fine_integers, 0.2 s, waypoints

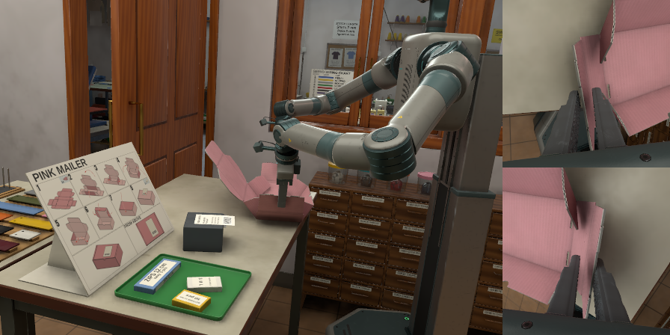R 512 -212 101, 0 41 -91, 0 -91 -41, 18. L 512 183 101, 0 -40 -92, 0 -92 40, 18. Base. Camera 565 1509 535, 4 -97 -24, -100 -5 6
51202,-21228,10058,-27230,-56,54,1804,51227,18302,10120,27269,-19,-40,1774,0,0,0

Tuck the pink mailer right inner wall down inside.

51263,-21561,9964,-27094,7,13,1804,51382,18627,10061,27115,-15,-2,1774,-3,2,2
